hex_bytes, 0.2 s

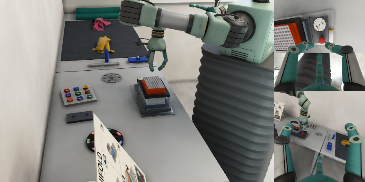R 349 393 1522, -88 7 -47, -43 30 85, 142, tips 0 -82 147, 71 41 147, -71 41 147. L 98 560 1206, -6 99 -15, -56 9 82, 36, tips 0 26 147, 22 -13 147, -23 -13 146. Base. Camera 683, 1 50 87, 100 -2 0

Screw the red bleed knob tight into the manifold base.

8008008008008008000008008008008008008008008008008087F77C67577267FFBE580080080080D7FF7FD800800800800800800
